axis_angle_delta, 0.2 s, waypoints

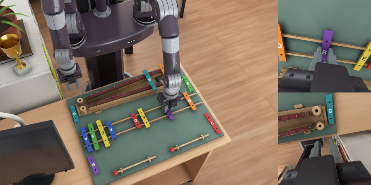R 256 -259 119, 1 0 -100, -1 -100 0, 26. L 486 112 34, 0 -1 -100, -1 -100 1, 19. Base. Camera 1063 -299 1189, -51 23 -83, 40 92 1

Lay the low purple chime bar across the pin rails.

right position: 0.0 0.0 0.0
left position: -0.1 0.0 1.4; gripper: 0.0
base: 0.0 0.0 0.0
